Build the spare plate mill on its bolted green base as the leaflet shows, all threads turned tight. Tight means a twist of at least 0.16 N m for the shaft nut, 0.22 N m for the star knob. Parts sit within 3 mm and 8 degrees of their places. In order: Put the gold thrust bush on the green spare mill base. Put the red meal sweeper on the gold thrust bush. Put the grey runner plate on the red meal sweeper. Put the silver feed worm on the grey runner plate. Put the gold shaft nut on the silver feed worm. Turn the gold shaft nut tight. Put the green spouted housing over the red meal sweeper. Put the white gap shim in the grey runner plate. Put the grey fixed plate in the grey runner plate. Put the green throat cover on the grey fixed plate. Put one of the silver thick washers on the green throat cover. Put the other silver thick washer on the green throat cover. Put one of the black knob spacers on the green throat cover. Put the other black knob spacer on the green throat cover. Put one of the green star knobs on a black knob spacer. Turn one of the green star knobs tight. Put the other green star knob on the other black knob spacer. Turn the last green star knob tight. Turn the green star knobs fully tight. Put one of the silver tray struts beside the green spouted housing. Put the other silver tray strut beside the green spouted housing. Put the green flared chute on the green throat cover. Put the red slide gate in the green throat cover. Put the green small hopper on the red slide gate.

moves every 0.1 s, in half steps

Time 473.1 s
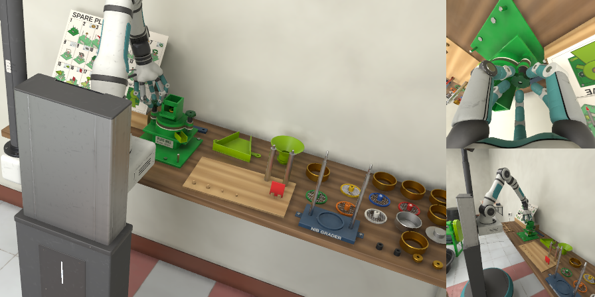C532 R470745701531595495537493592042t500470646i527492646m517524647r483522647l476488646e448619627

Rm498496501r505497500l501505501
Rm497496500r504496500l503504501
Ri501500500m497496500r503496500l503503501
Rm496495500r503495500l504503500
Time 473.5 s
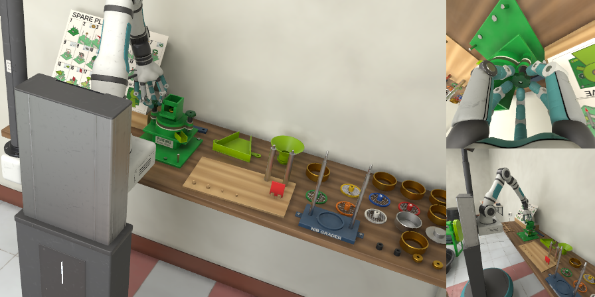C532 R470745701531595495536493593035t500470646i529490647m514520647r487518647l478492647e448619626

Ri500501500m499499499r501499499l501501499
Rt500507497i490504496m493491494r507491494l510504494
Rt500515494i480507491m488483488r512483488l519507489
Rt500519491i475508486m484478483r516478483l525509484
Rt500513493i479506488m485480485r513482486l521507487
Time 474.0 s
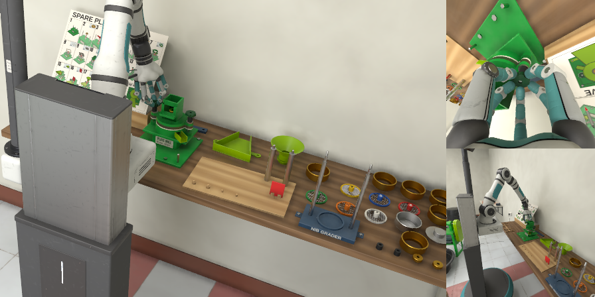C532 R470745701531595495536493593026t500476644i524493645m513517646r489514644l482494645e448619626

Rt500513493i478506488m484479484r513483487l522507486
hold
Rr514483487
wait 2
R500502497502518501500
